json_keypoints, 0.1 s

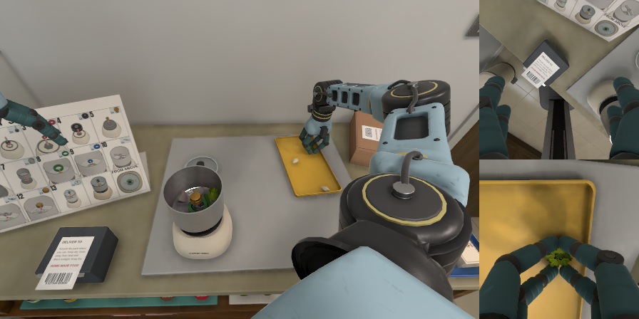R 342 -681 33, 0 0 -100, -62 -79 0, 0, tips 18 -8 131, 19 7 131, -19 8 131, -19 -9 131. L 577 0 332, 0 0 -100, 0 -100 0, 112, tips 19 66 131, 19 -66 131, -19 -66 131, -19 66 131. Base. Head -46 46. Camera 109 -61 609, 48 -50 -72, -72 -69 0
{"right": {"points": [341.5, -680.8, 152.8, 348.0, -672.8, 32.8, 335.7, -688.6, 32.7], "thumb": [18.5, -7.5, 131.0], "index": [18.6, 6.6, 131.2], "middle": [-18.6, 7.9, 130.8], "ring": [-18.6, -8.8, 131.2]}, "left": {"points": [577.5, -0.4, 452.1, 577.3, -65.9, 331.9, 577.2, 65.7, 332.2], "thumb": [18.6, 66.1, 131.0], "index": [18.6, -66.1, 131.0], "middle": [-18.6, -66.1, 131.0], "ring": [-18.6, 66.1, 131.0]}, "base": [0.0, 0.0, 0.000], "head": [-0.810, 0.807]}

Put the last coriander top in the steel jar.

{"right": {"points": [341.4, -680.7, 156.9, 347.9, -672.7, 36.9, 335.5, -688.5, 36.9], "thumb": [18.4, -1.6, 129.2], "index": [18.6, 0.7, 128.6], "middle": [-18.6, 0.8, 128.3], "ring": [-18.6, -0.5, 128.7]}, "left": {"points": [577.6, -0.5, 452.0, 577.3, -66.2, 331.9, 577.3, 65.5, 332.1]}, "base": [0.1, 0.1, 0.000]}
